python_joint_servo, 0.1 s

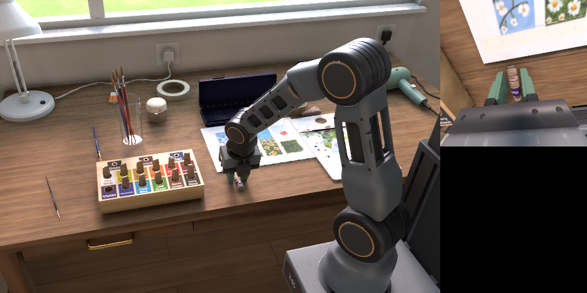R joints 61 14 127 -13 29 40, 225 -347 16, -1 -20 -98, -100 2 1, 27. Torso joints 331. Base. Camera 525 496 794, -23 -76 -61, -96 27 3
arm.servo_j([1.073, 0.248, 2.217, -0.224, 0.514, 0.701])
arm.gripper.move(0.027)
torso.move(0.331)
base.move(0.000, 0.000, 0.000)

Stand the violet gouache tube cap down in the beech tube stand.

arm.servo_j([1.077, 0.252, 2.209, -0.205, 0.527, 0.680])
arm.gripper.move(0.032)
